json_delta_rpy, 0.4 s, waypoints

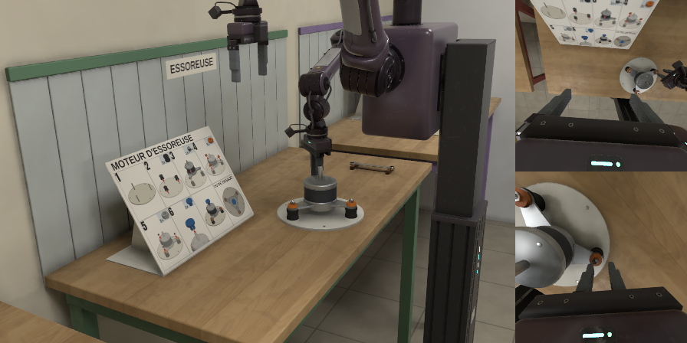R 336 -64 89, 0 0 -100, 75 -67 0, 26. L 342 297 451, 0 0 -100, 0 -100 0, 110. Base. Camera -352 1392 619, 50 -81 -31, -85 -52 -3

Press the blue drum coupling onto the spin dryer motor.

{"right": {"position": {"x": 38.2, "y": -82.1, "z": 20.0}, "rotation": {"roll": 0.0, "pitch": 0.0, "yaw": 10.3}, "grip": 0.61}, "left": {"position": {"x": 0.4, "y": -0.9, "z": 0.7}, "rotation": {"roll": 0.1, "pitch": -0.1, "yaw": 0.0}}, "base": {"forward": 0.4, "left": -0.2, "turn_left": 0.0}}
